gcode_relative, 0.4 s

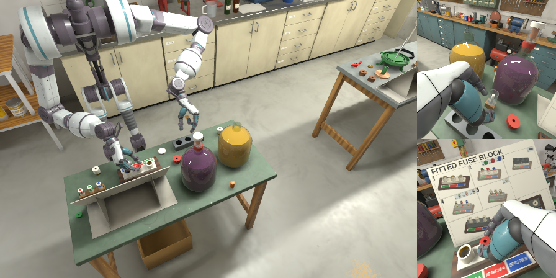R 538 21 73, 38 61 -69, 86 -51 3, 12, tips 25 35 153, 24 80 155, 9 54 83. L 481 343 162, 46 -45 -77, -70 -71 -1, 23, tips 21 -27 154, 22 -88 155, 8 -54 93. Base. Camera 1442 -16 1185, -60 31 -74, 45 89 1

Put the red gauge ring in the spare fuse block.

T1 G91 G1 X0.0 Y0.0 Z0.0 A0.0 B0.0 C0.0 S26.8
T1 M100 (thumb) -2.5 -10.2 0.1
T1 M100 (index) -1.6 11.0 0.1
T1 M100 (middle) 0.0 1.0 3.9
T2 G91 G1 X0.0 Y0.0 Z0.0 A0.0 B0.0 C0.0 S23.7
